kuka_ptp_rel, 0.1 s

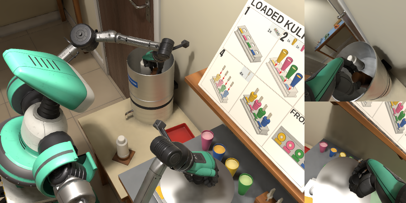R joints 142 90 -67 105 -92 105 -159, 456 -461 1024, 1 0 -100, 99 -16 1, 25, tips 15 26 124, 21 66 125, 4 66 125, -12 61 122, -28 63 109. L joints 146 10 -116 65 100 -114 132, 635 129 896, -1 0 -100, 2 -100 0, 23, tips 14 -28 124, 24 -66 125, 6 -66 125, -10 -43 56, -22 -42 51. Torso joints 61. Base. Camera 113 -866 1887, 31 61 -73, 88 -47 -2

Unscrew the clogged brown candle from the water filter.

R: GRIP(10.0)
L: PTP_REL {A1 0.81, A2 1.82, A3 0.47, A4 3.70, A5 -1.86, A6 2.21, A7 -3.26}
L: GRIP(9.9)
L: SET_thumb({thumb_x -1.7, thumb_y 11.1, thumb_z 2.0})
L: SET_index({index_x 0.9, index_y -6.1, index_z 1.0})
L: SET_middle({middle_x 0.0, middle_y -5.0, middle_z 1.0})
